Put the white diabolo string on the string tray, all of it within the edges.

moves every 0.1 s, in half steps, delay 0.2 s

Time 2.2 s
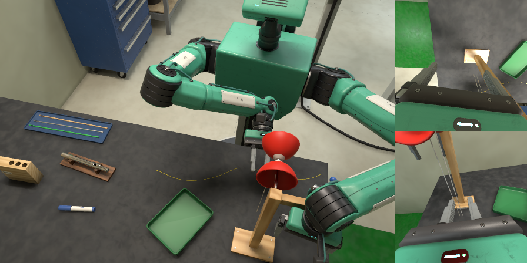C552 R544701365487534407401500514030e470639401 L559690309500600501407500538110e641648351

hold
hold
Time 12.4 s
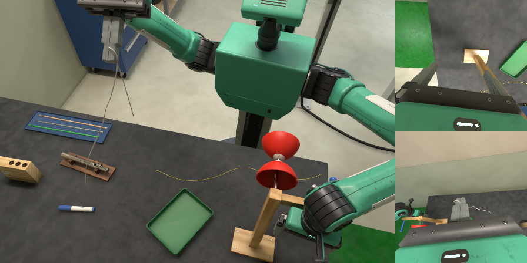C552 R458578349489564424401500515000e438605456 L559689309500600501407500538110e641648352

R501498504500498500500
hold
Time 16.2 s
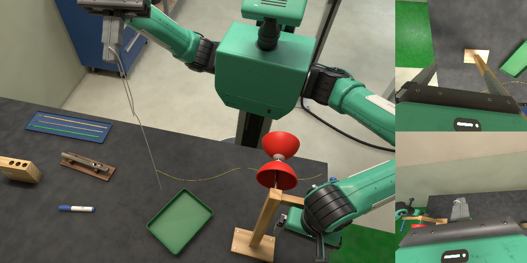C552 R458578349490564424401500514000e438605455 L559689309500600501407500538110e641648352

hold
hold
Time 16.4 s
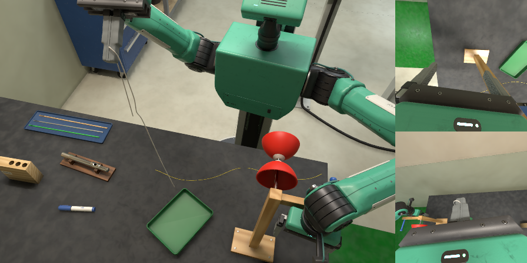C552 R458578349490564424401500514000e438605455 L559689309500600501407500538110e641648352

hold
hold
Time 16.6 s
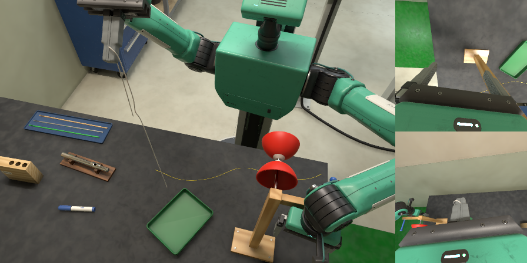C552 R458578349490564424401500514000e438605455 L559689309500600501407500538110e641648352

hold
hold
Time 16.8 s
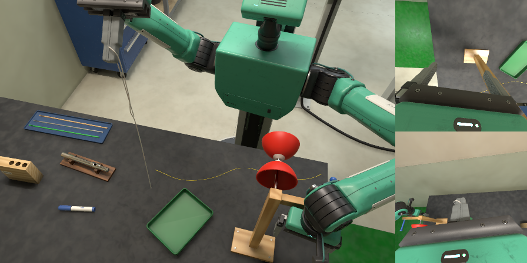C552 R458578349490564424401500514000e438605455 L559689309500600501407500538110e641648352

hold
hold
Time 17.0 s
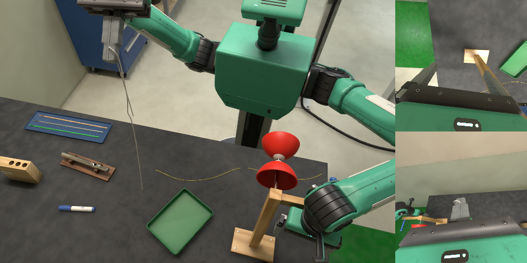C552 R458578349490564424401500514000e438605455 L559689309500600501407500538110e641648352

hold
hold
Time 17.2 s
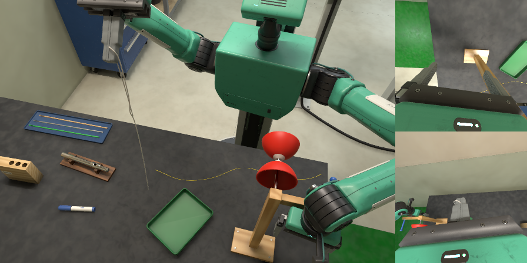C552 R458578349490564424401500514000e438605455 L559689309500600501407500538110e641648352

hold
hold
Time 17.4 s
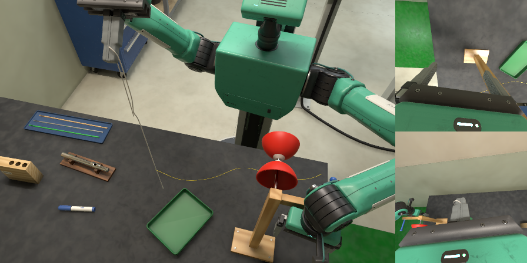C552 R458578349490564424401500514000e438605455 L559689309500600501407500538110e641648352

hold
hold
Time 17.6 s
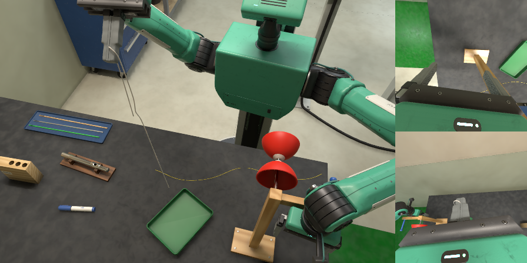C552 R458578349490564424401500514000e438605455 L559689309500600501407500538110e641648352

hold
hold
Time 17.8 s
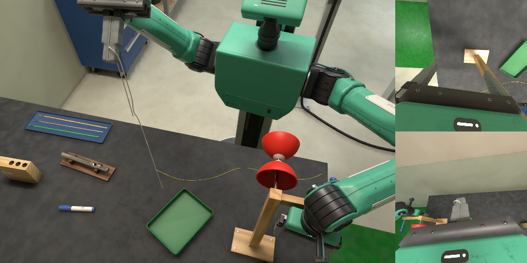C552 R458578349490564424401500514000e438605455 L559689309500600501407500538110e641648352

hold
hold
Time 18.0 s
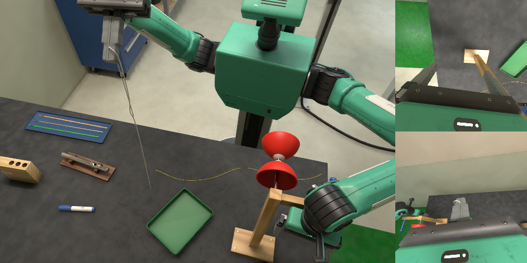C552 R458578349490564424401500514000e438605455 L559689309500600501407500538110e641648352

hold
hold
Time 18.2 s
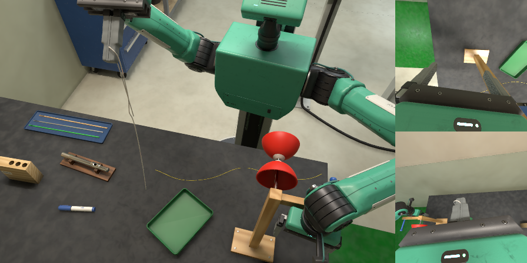C552 R458578349490564424401500514000e438605455 L559689309500600501407500538110e641648352

hold
hold
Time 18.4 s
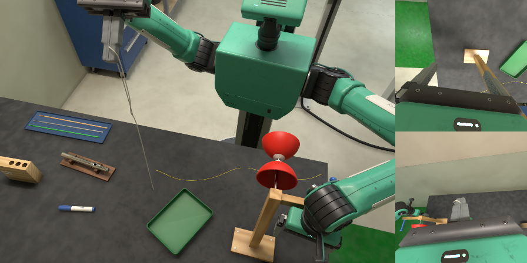C552 R458578349490564424401500514000e438605455 L559689309500600501407500538110e641648352

hold
hold
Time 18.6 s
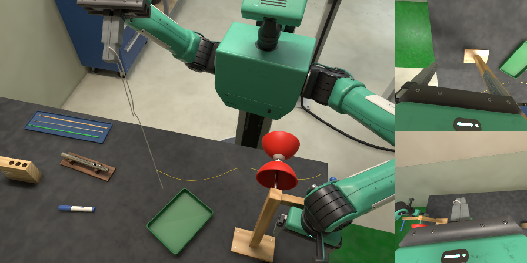C552 R458578349490564424401500514000e438605455 L559689309500600501407500538110e641648352

hold
hold
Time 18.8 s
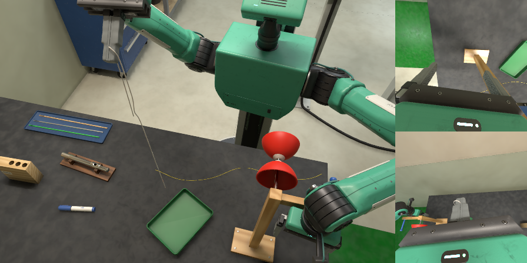C552 R458578349490564424401500514000e438605455 L559689309500600501407500538110e641648352

hold
hold
